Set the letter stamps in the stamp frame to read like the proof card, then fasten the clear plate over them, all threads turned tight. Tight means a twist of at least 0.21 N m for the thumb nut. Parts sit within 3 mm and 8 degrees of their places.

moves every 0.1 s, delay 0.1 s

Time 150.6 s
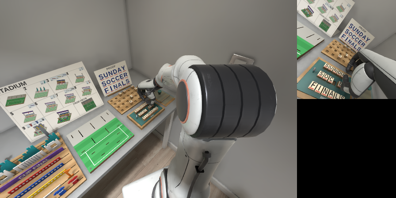C544 R496642399500600500436500577004t524548654i525585657m509561600r486557588l470556580e524530285

R494493513500517499500m499501503r500500503l500500503
R493496515500518500500m499501503
R493497515501518500500r500500503
R492498515501517499500r500500503l501500502
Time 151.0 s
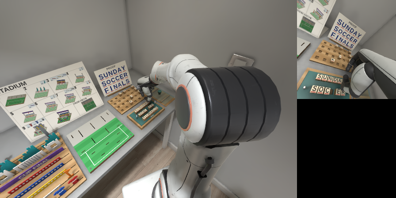C544 R493640405500600499458501591005t524548654i526585657m509562605r486557591l469556583e523530286

R492497515501516499500
R492498516501516500500
R492499516501516500500
R492499516500516499500
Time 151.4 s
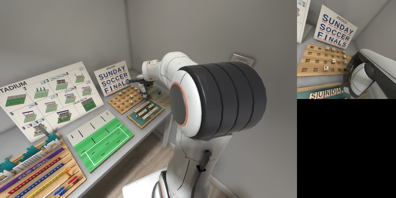C544 R490639412499600499482501598005t524548654i526585657m509562605r486557594l470556585e521531290

R492499517500517499500
R492500518501518499500
R492500518501518500500
R492500518501518500500
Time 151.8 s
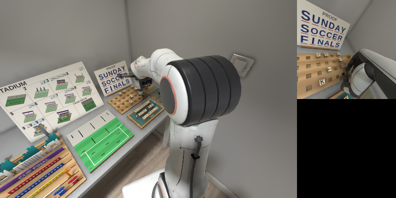C544 R486639419500600499505501600005t524548654i526585657m508562605r486557594l470556585e519532296

R492500518501518499500
R492500517501518499500
R492501517500518499500
R492502516500518499500
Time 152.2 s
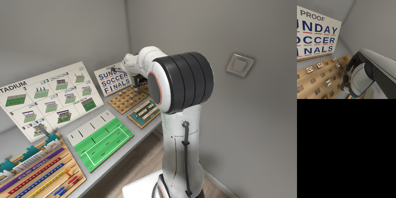C544 R482639428499600500535500594005t524548654i526585657m508562605r486557594l470556585e512536308

R492503515500517499500
R494504513500517500500
R495505512500518500500
R496506508501515499500
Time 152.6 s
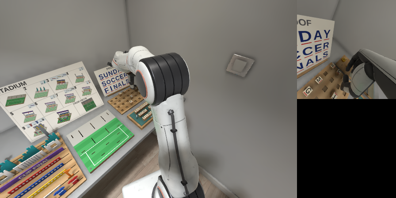C544 R479640434499600499556501583005t524548654i526585657m508562605r486557594l470556585e507541315

R498507504501510499500
R499505501500506500500
hold
R501500500
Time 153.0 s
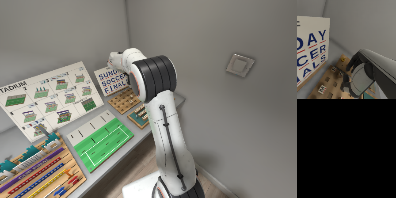C544 R478643436500600500570500572005t524548654i526585657m508562605r486557594l470556585e503545321

hold
hold
hold
R498504501
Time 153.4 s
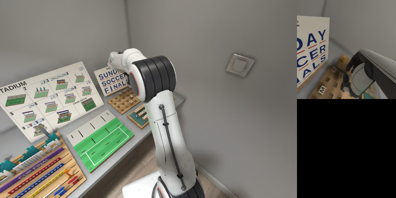C544 R478644436500600500570500572005t524548654i526585657m508562605r486557594l470556585e503545321

R497510504
R497513503
R499511502
R500508500
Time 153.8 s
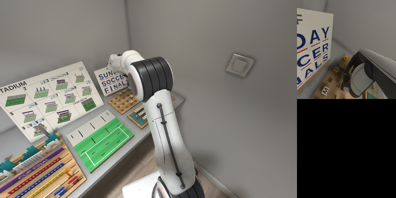C544 R477649438500600500569500572005t524548654i526585657m508562605r486557594l470556585e501547324

R501504499
R501501499
hold
hold
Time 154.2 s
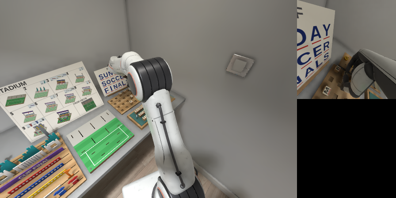C544 R477650438500600500570500572005t524548654i526585657m508562605r486557594l470556585e501548324

Rt500503500i500497500
Rt500505500i500495500
Ri500495500
Rt500499500i500499500
Rt501501499i501497498m500500499r500500499l500500499
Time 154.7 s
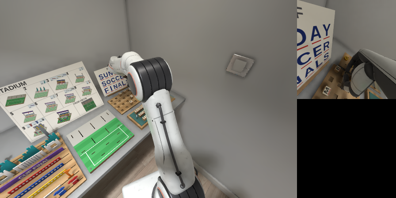C544 R477650438500600500569500572001t524550655i525583658m509562605r486557594l470556585e501548324

Rt501504498i501495497m500500495r500500496l500500496
Rt501506497i501494497l501500496
R500497499m500500495r500500496l501501496
R500495500t501507497m500500496r500500496l501501496
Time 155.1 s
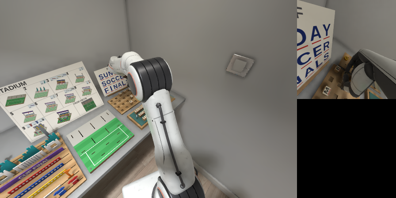C544 R477650438500600500570500572001t525549655i526583657m509562600r486557590l470556581e501548324

R501487500500499500500m500500496r500500496
R502480498500497500500m500500496r500501496l500501497
R503474494501492500500m500500496r499501496l500501497
R505474490500486500500m500500496r499501496l500501497
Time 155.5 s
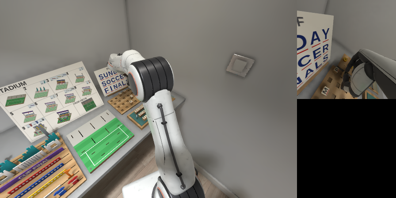C544 R477644437500600500567500574001t525550655i526583657m509562595r486558585l470557577e503544320

R507478485500483501500m500500496r499501496l500501497
R508485482500483501500
R509489480500482500500m500501497r500502498l500501498
R510491479500482500500
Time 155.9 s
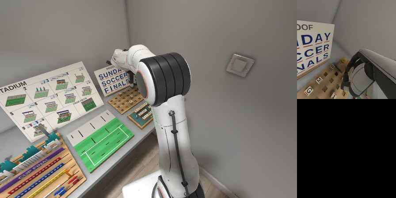C544 R480636431500600500546500589002t525550655i526583657m509562590r486559581l469559573e511537308

R510494478500483501500
R510495477500483501500m500501500r500502499
R510497476499482500500
R510497476499483500500
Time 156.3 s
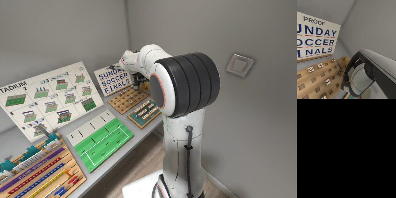C544 R484634422500600501520499598002t525550655i526583657m509564589r486561580l469559572e517532296

R511499476499483501500
R511499476500482501500
R511499477500483501500
R510499477499483501500
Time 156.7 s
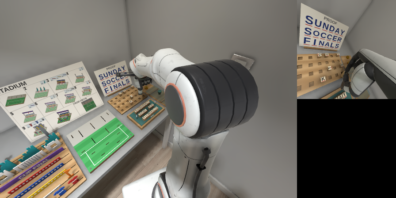C544 R488633412500600501493499600002t525550655i526583657m509564589r486561579l469559572e522530285

R510500477499483501500
R510501478499483501500
R510502478499483500500
R509503479499483500500
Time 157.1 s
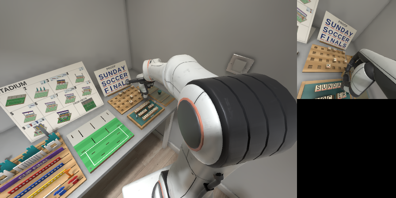C544 R492634402500600501468499595002t525550655i526583657m509564589r486561579l469559572e524530277

R508503479499483501500
R508504480498482501500
R507506483498482501500
R506509486499483501500
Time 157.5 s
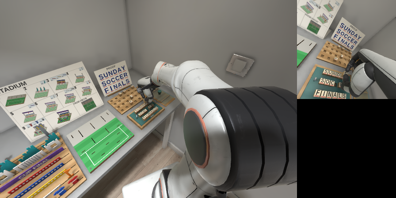C544 R496635393501600501444499583002t525550655i526583657m509564589r486561579l469559572e524530274

R503511491499487501500
R501510496499492501500
R500506499499496500500
R500502499499499500500
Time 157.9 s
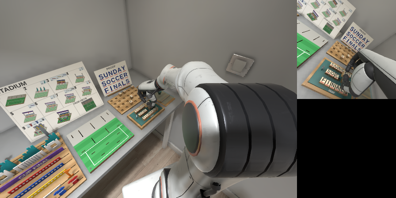C544 R497640390500600501431499572002t525550655i526583657m509564589r486561579l469559572e524530277

hold
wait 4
R500500499
hold
hold
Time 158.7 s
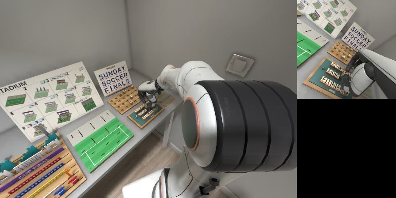C544 R497640390500600500431500572002t525550655i526583657m509564589r486561579l469559572e524530277

hold
R503504497
R506507495
R505510495
R503510497
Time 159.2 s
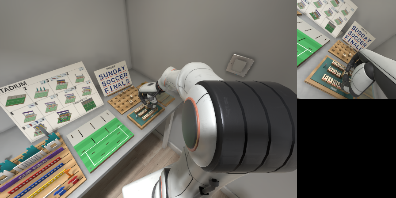C544 R499643389500600500431499572002t525550655i526583657m509564589r486561579l469559572e524530277

R501509499
R500505500
R500504500
R500503500
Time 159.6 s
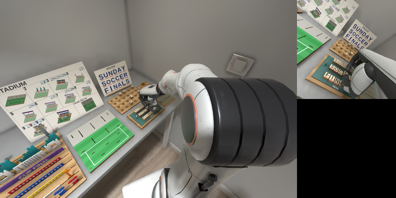C544 R499646388500600500431500572002t525550655i526583657m509564589r486561579l469559572e524530278

R500502500
hold
hold
hold
R500502499
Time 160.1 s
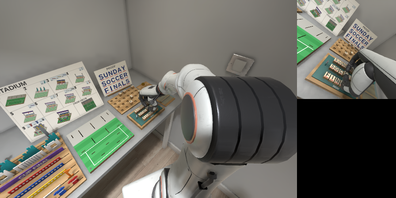C544 R499647389500600500431500572002t525550655i526583657m509564589r486561579l469559572e524530279

R500505500
R500506500
R500504500t500505497i500496498
R500501500t500502499i500499499
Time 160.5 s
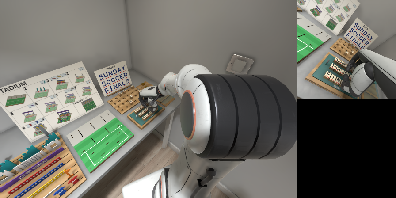C544 R499649389500600500431500572002t524550655i526583657m509564589r486561579l469559572e524530280

Rt500499500i500501500
Ri500502500
Rt500498500i500502500
hold
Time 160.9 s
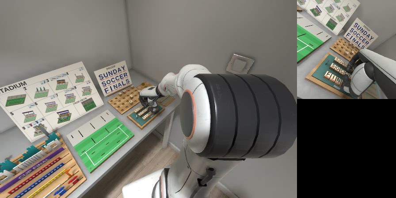C544 R499649389500600500431500572004t524549655i526584656m509564589r486561579l469559572e524530280

R500498500
R500490500t500499500i500502501
R502481502m500499503r500499502l500499502
R508475513500499500500m500499508r500496505l501498505
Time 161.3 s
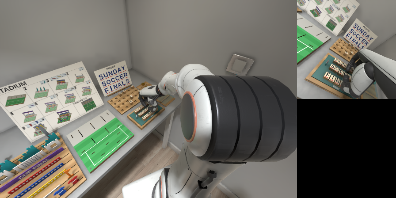C544 R499645389500600501431500572006t524547654i526586657m509564590r486561580l469559572e524530278

R514475527t500498500i499502499m500499508r500495506l502496506
R520483537499499500500t500493500i499508499m500500509r500498508l501498507
R523492543499499500500t500493500m500500503r500500506
R524498545m500500503r500500503l500500505
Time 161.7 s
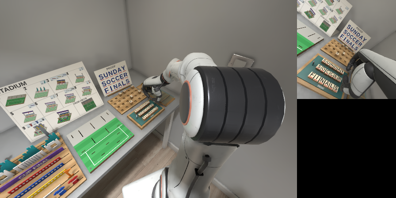C544 R507637404500600499430500571014t524542654i525592656m509563600r486557589l470556581e526531290

R524500545500499500500m500499505r500500503
R524501543501499500500r500500503
R522503541l501500501
R516505531r500500502
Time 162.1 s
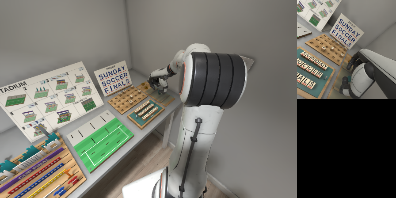C544 R517638422499600499429501570017t524540654i525594656m509562605r486557593l470555584e530536309

R510507519l500500501
R505504508502499500500
R501501501
R500499498501500499500
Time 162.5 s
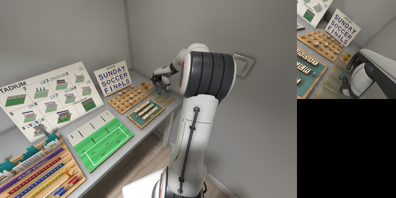C544 R520640428499600499428500569017t524540654i525594656m509562605r486557594l470555585e531539314

hold
hold
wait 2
R499499499
hold
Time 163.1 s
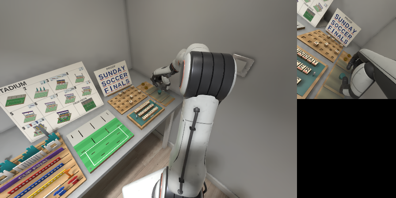C544 R520640428500600500428500570017t524540654i525594656m509562605r486557594l469555585e531538313

hold
hold
R501507500
R502516501
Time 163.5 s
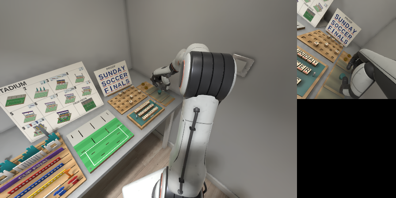C544 R520641428500600500428500569017t524540654i525594656m509562605r486557594l469555585e531538314

R501521501
R500519500
R500513499
R500507498
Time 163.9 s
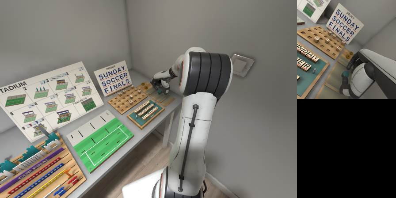C544 R520650428500600499428501569017t524540654i525594656m509562605r486557594l469555585e532540317

hold
hold
hold
Rt500502500i500498500
Rt500505500i500496500
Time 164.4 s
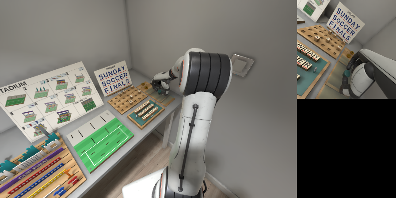C544 R520650428500600500428500570016t524540654i525594656m509562605r486557594l469555585e532540317

Ri500496500
Rt500499500i500495500
Rt500497500i500495500
Ri499500500
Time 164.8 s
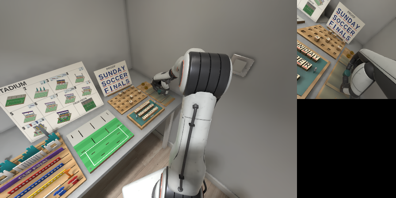C544 R520650428500600500428500570012t524542654i525588657m509562605r486557594l469555585e532540317

Rt500503499i500498499m500500499r500500499l501500499
Rt501510497i501493497m500500496r500500496l501501496
Rt501512496i502489495m500500495
Ri502491496m500500495r500500496l501501496
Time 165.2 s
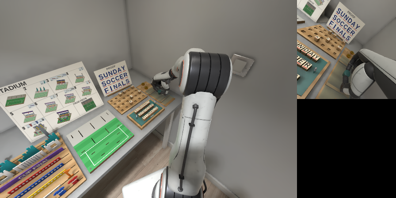C544 R520650428500600500428500570008t525544654i525587656m509562601r486557590l470556581e532540317

R500497499i502491496m500500495r500500496l501501496
R500489499m500500496r500500496
R500478499500501501500t501509497m500500496r499501496l500501497
R498471496500508500500m500500496r499501496l500500497
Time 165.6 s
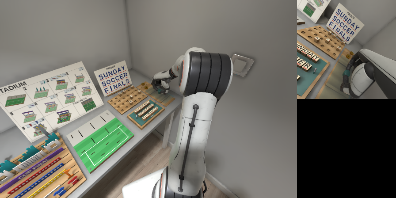C544 R520646428500600500429500570008t525545654i526587656m509562596r486557585l470557577e531539315

R496471491500515500500m500500496r500501496l500501497
R493476487500518500500m500501496r500501496l500501497
R493483484500518500500
R491488482500518499500m500502498r499502498l500501498
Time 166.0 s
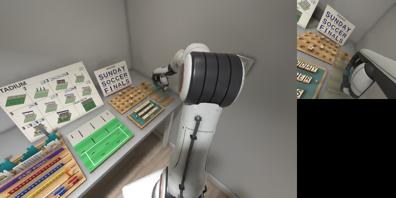C544 R517636424499600500448500586008t525545654i526587656m509563590r486558581l469559573e528534302

R490490481500517499500
R489493480500517499500
R490495479499518499500r500502499
R490496480499517500500
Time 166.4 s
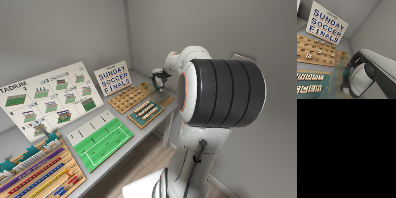C544 R513633415500600500473500596009t525545654i526587656m509564589r486560580l469559572e525531289

R490497481500516500500
R490498481500516499500
R490499481499516499500
R490499481499516500500
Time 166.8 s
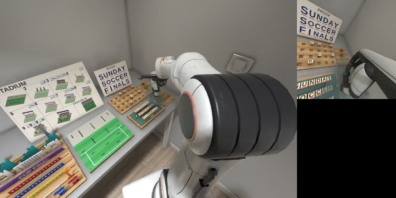C544 R509633407500600500497500600009t525545654i526587656m509564589r486561579l469559572e524530278

R490499481499516500500
R490499480499517499500
R490500480499518499500
R490500480500518499500
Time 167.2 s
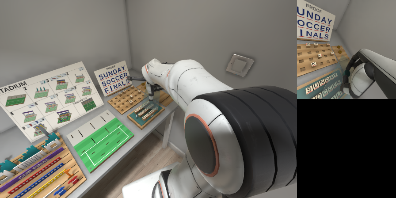C544 R504633399499600500523500597009t525545654i526587656m509564589r486561579l469559572e526530272

R490501480499518499500
R490501481499518500500
R491502482499518500500
R492503483499519500500
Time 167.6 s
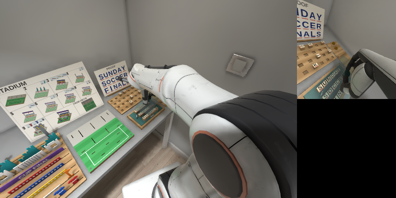C544 R500633391499600501548499588009t525545654i526587656m509564589r486561579l469559572e527530270

R493504485499519500500
R494505488498516500500
R496507492498512499500
R499507496498508499500
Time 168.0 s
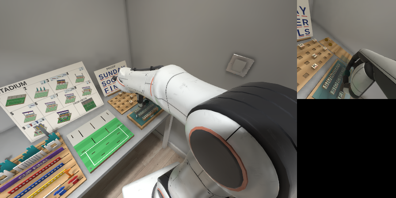C544 R497635386500600501568499574009t525545654i526587656m509564589r486561579l469559572e526530274

R500504499
hold
hold
hold
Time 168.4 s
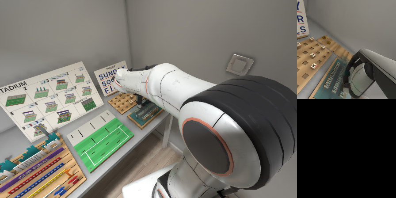C544 R497636385500600500570500572009t525545654i526587656m509564589r486561579l469559572e525530276

hold
hold
R501500500
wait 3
R499500500500501501500
R498501501500502500500
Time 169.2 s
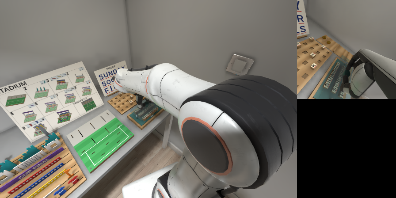C544 R497637385500600500570500572009t525545654i526587656m509564589r486561579l469559572e525530276

R498503501
R499504500
R501504499
R501503499
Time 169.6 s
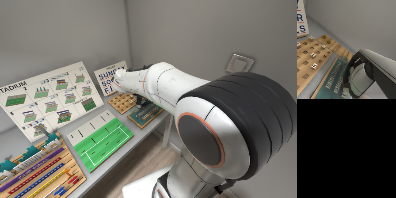C544 R496638386500600500571500571009t525545654i526587656m509564589r486561579l469559572e524530278

R501503500
R500503500
hold
hold
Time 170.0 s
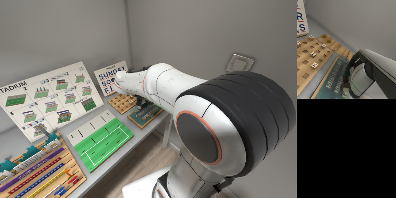C544 R496640386500600500571500571009t525545654i526587656m509564589r486561579l469559572e523530279

hold
R501503500
R501507499
R501508499
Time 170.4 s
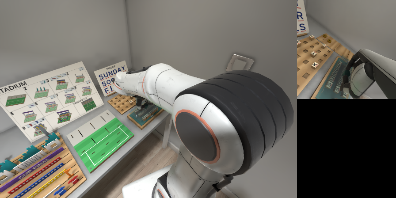C544 R496641386500600500571500571009t525545654i526587656m509564589r486561579l469559572e523530279

R500506500t502507497i501493497
Rt500502499i500498499
Rt500499500i500501500
Rt500499500i500501500
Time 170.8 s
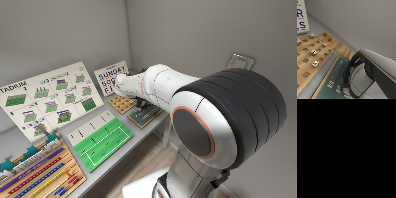C544 R496643386500600500571500571011t524543654i525588656m509564589r486561579l469559572e522530280

Rt500498500i500502500
Rt500498500i500502500
Rt500497500i500503500
Rt500498500m500499502r500499502l500499502
Ri499502500m500499508
Rm500497510r500497508l501497507
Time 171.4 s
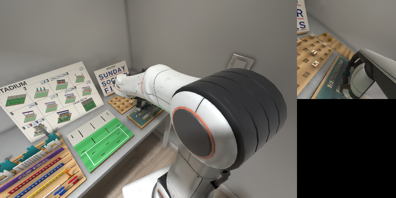C544 R496643386500600500571500571016t524540654i525592656m509563591r486560580l469559573e522530280

R501498500m500499510r500498506l501498504
R501489500m500500507l501498507
R500480500500499501500m500501505r500498505l501499506
R500481504500493500500
